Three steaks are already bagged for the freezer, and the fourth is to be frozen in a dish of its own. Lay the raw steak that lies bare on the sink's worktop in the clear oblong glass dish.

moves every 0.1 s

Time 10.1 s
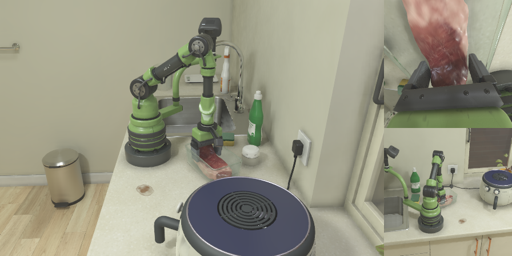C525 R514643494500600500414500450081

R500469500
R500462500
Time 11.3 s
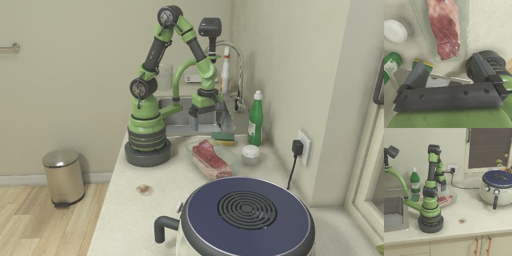C525 R514613493500600500414500450094

hold
hold
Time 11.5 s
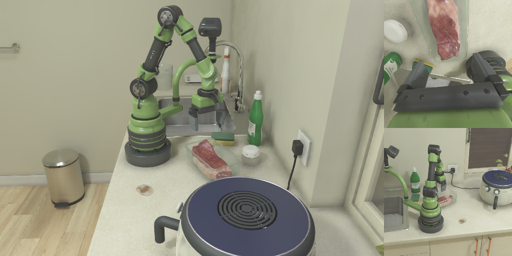C525 R514613493500600500414500450094

hold
hold
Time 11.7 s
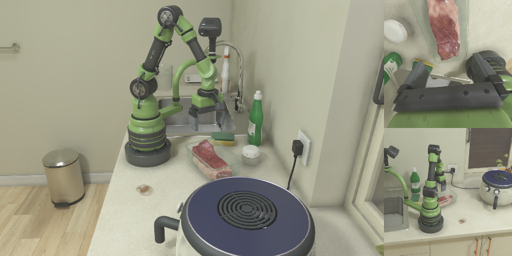C525 R514613493500600500414500450094

hold
hold
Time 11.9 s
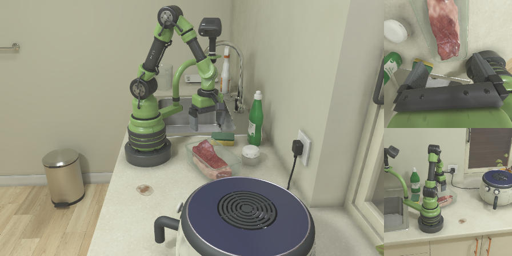C525 R514613493500600500414500450094

done
